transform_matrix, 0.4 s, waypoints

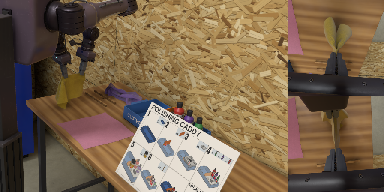R 447 -50 169, -20 12 -97, 50 86 0, 2. L 369 -4 167, 19 -11 -98, 51 86 0, 2. Base. Camera -1146 -996 846, 86 32 -39, 38 -92 8
right matrix: -0.840 0.503 -0.201 0.447 0.489 0.864 0.118 -0.050 0.233 0.000 -0.972 0.169; gripper: 0.002
left matrix: -0.841 0.509 0.186 0.369 0.495 0.861 -0.115 -0.004 -0.218 -0.005 -0.976 0.167; gripper: 0.002
base: 0.000 0.000 0.000

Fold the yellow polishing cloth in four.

right matrix: -0.841 0.503 -0.200 0.447 0.490 0.864 0.114 -0.048 0.230 -0.002 -0.973 0.169; gripper: 0.000
left matrix: -0.841 0.509 0.184 0.368 0.495 0.861 -0.116 -0.002 -0.217 -0.007 -0.976 0.167; gripper: 0.000
base: -0.001 -0.006 -0.025
